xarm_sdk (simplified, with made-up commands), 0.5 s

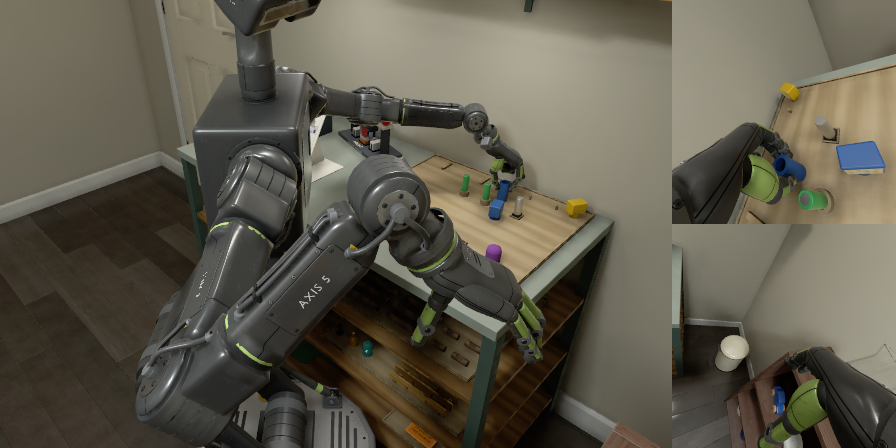R 316 -463 358, 0 0 -100, 100 0 0, 96, tips 15 -12 123, 21 106 124, 4 106 125, -13 107 122, -28 104 102. L 620 423 57, 0 0 -100, -100 6 0, 20, tips 15 -30 124, 24 -65 125, 6 -66 125, -10 -40 63, -22 -40 57. Base. Camera 174 -902 801, -2 84 -55, 100 1 -1
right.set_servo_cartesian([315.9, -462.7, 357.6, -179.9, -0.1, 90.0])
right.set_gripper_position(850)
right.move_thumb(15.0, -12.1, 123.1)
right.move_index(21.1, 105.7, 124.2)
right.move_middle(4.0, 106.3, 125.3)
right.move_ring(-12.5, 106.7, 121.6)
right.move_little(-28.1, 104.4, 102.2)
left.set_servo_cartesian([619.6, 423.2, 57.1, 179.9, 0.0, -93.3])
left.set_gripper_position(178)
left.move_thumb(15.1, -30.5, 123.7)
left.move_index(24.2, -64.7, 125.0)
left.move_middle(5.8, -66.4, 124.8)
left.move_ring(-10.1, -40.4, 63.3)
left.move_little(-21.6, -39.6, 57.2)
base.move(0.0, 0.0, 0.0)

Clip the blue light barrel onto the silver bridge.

right.set_servo_cartesian([316.0, -463.2, 357.3, -179.9, 0.0, 90.1])
right.move_thumb(14.9, -12.0, 123.1)
left.set_servo_cartesian([594.3, 452.3, 99.1, 180.2, -0.1, -87.2])
left.set_gripper_position(45)
left.move_thumb(18.2, -57.3, 113.0)
left.move_index(22.0, -49.8, 120.1)
left.move_middle(5.2, -52.5, 118.8)
left.move_ring(-10.0, -40.9, 58.4)
left.move_little(-21.1, -39.9, 53.4)
base.move(0.0, -0.1, 0.0)
